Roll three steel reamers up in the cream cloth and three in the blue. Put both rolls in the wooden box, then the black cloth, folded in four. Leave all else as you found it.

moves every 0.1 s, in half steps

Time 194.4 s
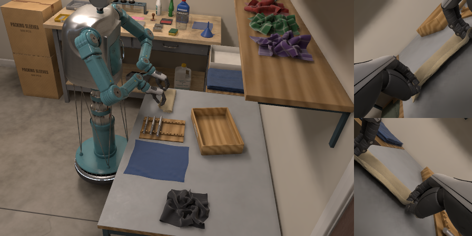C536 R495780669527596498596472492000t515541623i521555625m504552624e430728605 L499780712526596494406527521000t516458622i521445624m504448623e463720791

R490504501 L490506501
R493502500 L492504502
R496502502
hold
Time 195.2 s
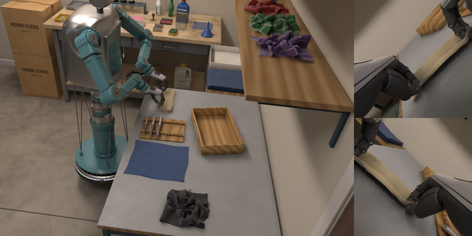C536 R493781670527596498596473492000t515541623i521555625m504552624e429729605 L497781712526596494406527521000t516458622i521445624m504448623e462721791

hold
hold
Ri499491497 Lt501491497i500507498
R498500499t501504498i500497498m500502500 L498500499t500498499i500501499m500496501
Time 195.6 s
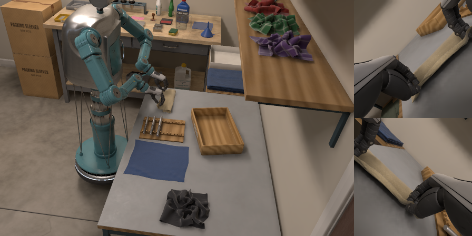C536 R493781670527596498596473492000t515541623i521555625m504552624e429728605 L498781712526596494406527521000t516458622i521445624m504448623e462721791

R497500501t500493501i500506500m500509501 L497500501t500509501i500493501m500490502
R494500501t500487501i500511500m500513501 L494500501t499515502i500489501m500487502
R492500502t500485502i500512501m500511501 L492500502t499514502m500490501
R490498501t500491500i500507500m500506500 L490498501e503498499
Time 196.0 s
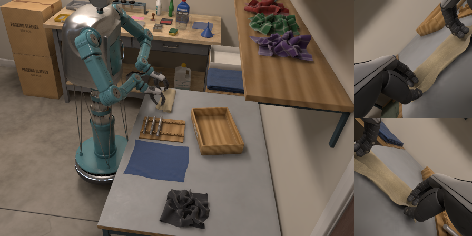C536 R492781670527596498596473492019t515530624i521564625m504564625e428729605 L496781712526596494406527521020t515470624i521435625m504435625e461721792

R487498502499500502500t500497500i500502500 L490496501501500503500t500503500
R486496500500500504500 L490494501
R487494502 L490494501501500503500
R493492500501500506500 L492494502501500506500
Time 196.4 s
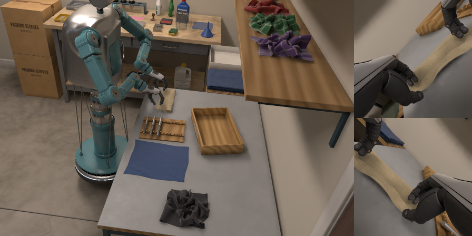C536 R489780670526597498596474492024t515527624i521567625m504566625e428729604 L494780713525597494406526521024t515473624i521434625m504434625e462721792

R497488501500500507500 L497488501503500507500
R503480499500500507500 L503480499502500508500
R504474500501500510500 L504472498501500510500
R507470500502500513500 L504470500503500511500
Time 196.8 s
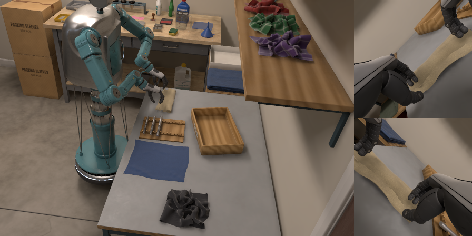C536 R489776670520598498598480492024t515527624i521567625m504566625e429727604 L494776713519598496404519521024t515473624i521434625m504434625e463719793

R507474500501500510500e521484497 L503474499503500511500
R504480500500500507500 L503482499502500508500
L501490498
hold
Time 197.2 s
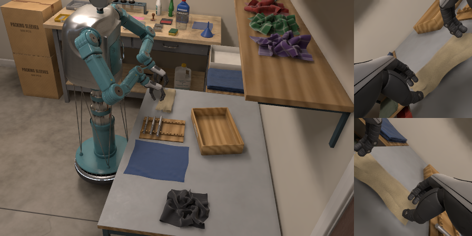C536 R490772670514599499599486492024t515527624i521567625m504566625e433725603 L494772713513599497403514521024t515473624i521434625m504434625e465717793

hold
hold
R501498494 L504500498t500506500i500494500m500494500
R501494487499500502500 L507498493t500511500i500489500m500489500
R502490478501500503500 L514498485501498503500t500516500i500485500m500485500
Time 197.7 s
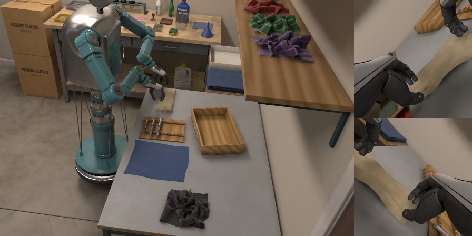C536 R490771669514599498599486492024t515527624i521567625m504566625e432725602 L495771712513599497403514521035t515478624i521428625m504428625e466717792

R502488471501500503500 L518496478501498506500t500516500i500485500m500485500
R503486464501500503500 L523496474501498506500e521494470
R502484459501500506500 L523496470501498506500e522492469
R502484454501500506500 L524496468501498506500i500498500
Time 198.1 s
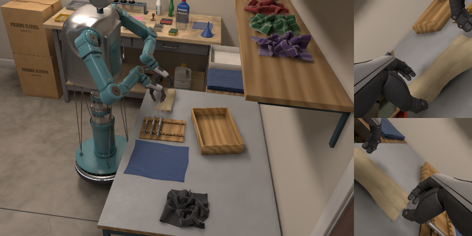C536 R490768662511599499599489492024t515527624i521567625m504566625e430721596 L499771707509600498402510520065t515493624i521414625m504413625e470716786

R504484455500500504500 L524496468501498506500
R503484457500500504500 L523496470501498506500
R505484458500500504500 L522498472500498504500
R505488461501500506500 L520502472500498504500
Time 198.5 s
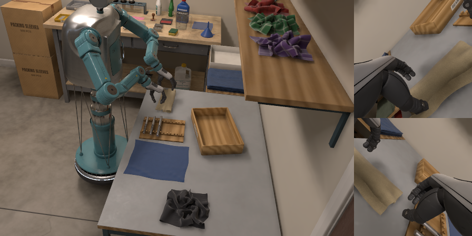C536 R491765652508600499599492492024t515527624i521567625m504566625e428715589 L504770700505600499402505519066t515494624i521413625m504413625e472715779

R504490463501500506500e494472475 L518504471500496504500
R504490463501502506500 L517506468501496503500
R505490461500502507500 L517510466502498504500
R506490464500502507500 L516512467501498506500
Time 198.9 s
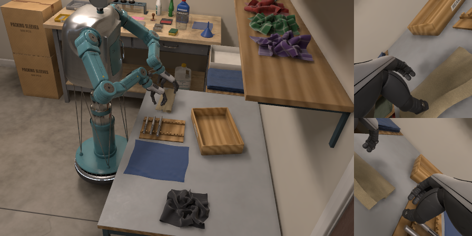C536 R492763644503600500600497491024t515527624i521567625m504566625e426710584 L508772694502600500401502516066t515494624i521413625m504413625e474716771

R507490466500504504500 L512514472
R505492470501504503500 L510514480499498502500
R504494474 L507514488
R503496480499502502500 L504516493
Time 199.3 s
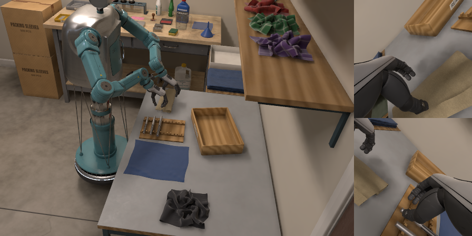C536 R493761638501600500599499489024t515527624i521567625m504566625e424707581 L510775689500600500401500515066t515494624i521413625m504413625e474717765

R502496485499504502500 L501518498
R501496487 L500518500e499502497
R501496487500502500500 L500520500e498502496
R501498487500502500500 L498522499e496504495
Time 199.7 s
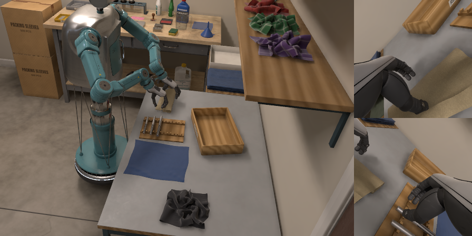C536 R493760635500600500599500487024t515527624i521567625m504566625e423705580 L510779689500600500401500515066t515494624i521413625m504413625e473718764

R502498489500502500500 L497522501
R501498491500502500500 L500520500
R500498493 L500516500
R500498496500502500500 L500512500
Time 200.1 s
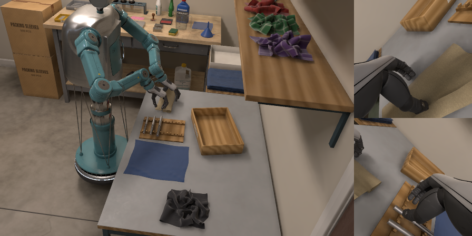C536 R493760632500600500599500486024t515527624i521567625m504566625e422704579 L510783689500600500401500515066t515494624i521413625m504413625e472719763

L500508500
R501500498
hold
hold
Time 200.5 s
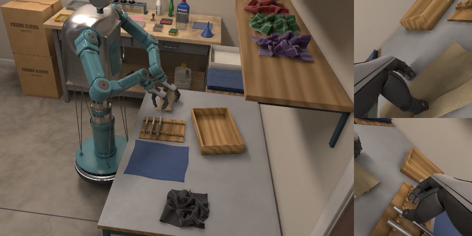C536 R493760632500600500599500485024t515527624i521567625m504566625e422704579 L510784689500600500401500515066t515494624i521413625m504413625e472720763

hold
L499500502t500493500i500505500m500506500
L497500501t500488500i500511500m500511500
L497500501t500487500i500512500m500512500
L497500501t500489500i500512500m500512500
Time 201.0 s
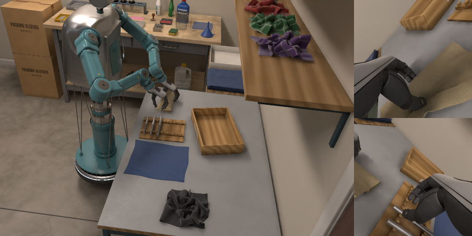C536 R493760632500600500599500485024t515527624i521567625m504566625e422704579 L510784689500600500401500515047t515484624i521422626m504422625e472720763

L496502500t500490500i500512500m500512500
L494502501t500501500i500503500m500502500
L494504501t501485498i500509498m500505498
L496504500t502471493i500518495m500510496
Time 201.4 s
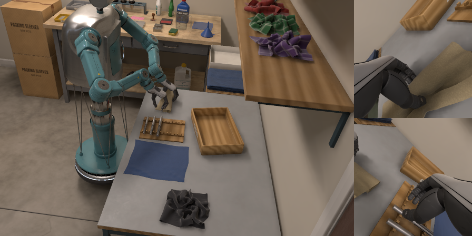C536 R493760632500600500599500485024t515527624i521567625m504566625e422704579 L509784689500600500401500515041t515483625i521427626m504427626e472720764

Lt503463489i499524493m500513496
hold
hold
Lt504464488i500525492m501513496
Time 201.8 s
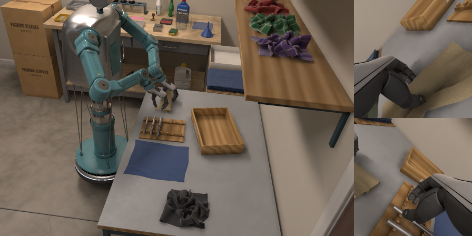C536 R493760632500600500599500485024t515527624i521567625m504566625e422704579 L509783689500600500401500515039t514481625i520427626m504428625e472720764

hold
Lt504464488
Lm500513496
Lt503470491i499518495m500510497
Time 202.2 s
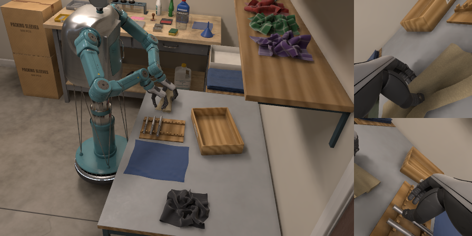C536 R493760632500600500599500485024t515527624i521567625m504566625e422704579 L508783688501600499401501515031t515478624i521433624m505431624e472720764

Lt502475493i499515496m500509498
Lt502480496i499512498m500507499
Lt502485497i500508499
Lt501490498i500505499m500504499
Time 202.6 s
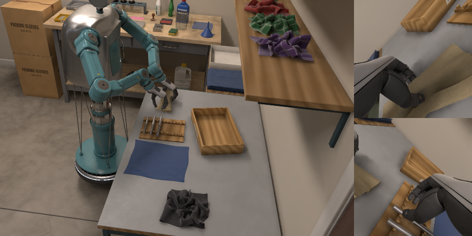C536 R493760632500600500599500485024t515527624i521567625m504566625e422704579 L509782688501600499401501515031t515479624i521433625m504432625e472720764

Lt501491499i500504500m500503500
Li500505499
L498512503
hold
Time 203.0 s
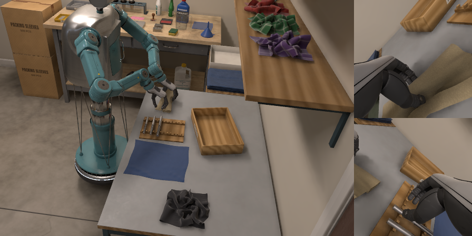C536 R493760632500600500599500485024t515527624i521567625m504566625e422704579 L509783688501600499401501515036t515482625i521432626m504431626e472720764

hold
hold
hold
hold
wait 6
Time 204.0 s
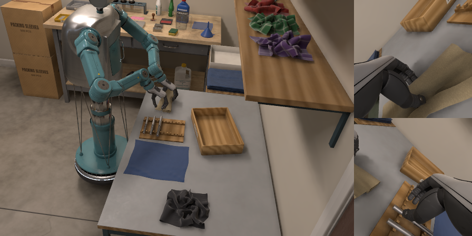C536 R493760632500600500599500485024t515527624i521567625m504566625e422704579 L509783688501600499401501515037t515482625i521431626m504431626e472720764

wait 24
L498510503
hold
L498508503
L499504502
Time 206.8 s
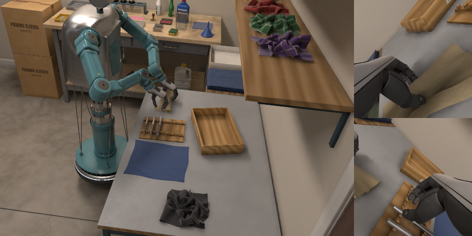C536 R493760632500600500599500485024t515527624i521567625m504566625e422704579 L509782689501600500401501515036t515482625i521431626m504431626e472720764

L501502503
L499500502
L502498501
L502496501
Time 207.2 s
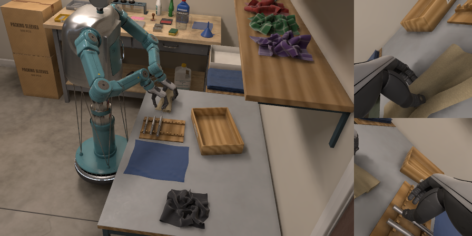C536 R493760632500600500599500485024t515527624i521567625m504566625e422704579 L509782689500600500401500515035t515481625i521431626m504431626e472719764

L502494501
L503492499t501488498m500505499
L503492499t501487498i499507499
L503490499501500498500t501488498i499506499m500504499
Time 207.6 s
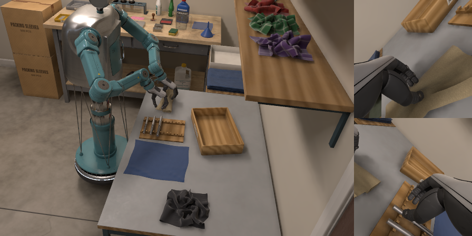C536 R493760632500600500599500485024t515527624i521567625m504566625e422704579 L509780689500600500401500515019t516471624i521438625m504435625e472719764

L504490500t500491498i500505499m500504499
L503490499499500497500t500492498i500505499m500504499
L503490499t500493498i500505499m500504499
L503492499499500497500t500494498i500504499m500504499
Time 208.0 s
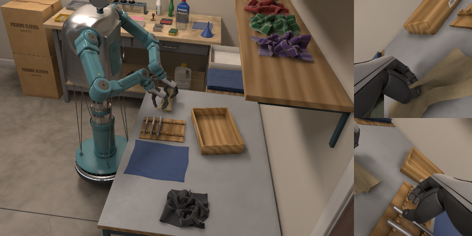C536 R493760632500600500599500485024t515527624i521567625m504566625e422704579 L510778689502600500401502515005t516462621i521444624m505440624e473718765

L503492499t500494499i500505499m500504500
L500494500t500494498m500503499
L500494500t501493498i500506498m500504499
Lt501491497i499508497m500505498
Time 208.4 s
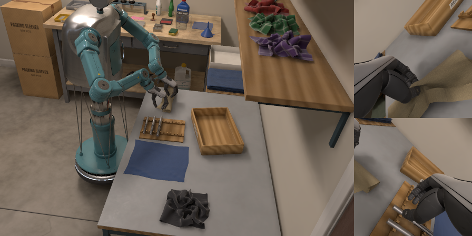C536 R493760632500600500599500485024t515527624i521567625m504566625e422704579 L510777689503600500401503515001t515460621i521444624m504443624e473718765

Lt502490497
Lt502489496i499509497m500504499
L500500500t502488496i500511496m500504499
Lt502487495m500505498
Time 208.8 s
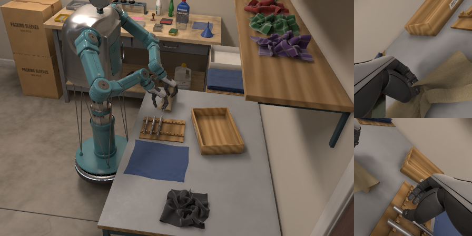C536 R493760632500600500599500485024t515527624i521567625m504566625e422704579 L510777689503600500401503515000t515459622i521445624m504444624e473718765

Lt502486494i500512495m500506498
Lt502484494i499513495
Lt502483493i498514494
Lt502482492i498515494m500507497
Lt503483493i499515494
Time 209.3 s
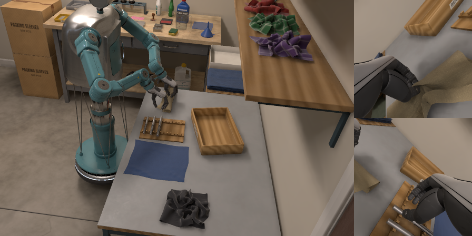C536 R493760632500600500599500485024t515527624i521567625m504566625e422704579 L510777689503600500401503515000t515459622i520444624m504445624e473718765

Lt503486495i500513495m501505498
Lt502487495
Lt502489496i500510496
Lt502491497i500509497m500504499
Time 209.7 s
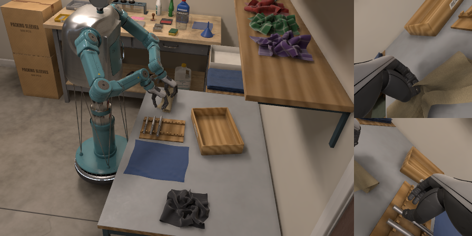C536 R493760632500600500599500485024t515527624i521567625m504566625e422704579 L510777689503600500401503515000t515460622i520445625m505445624e473718765

Lt501492498
Lt501493498i500508498m500503499
Lt501494498i500507498
Lt501495499i500506498
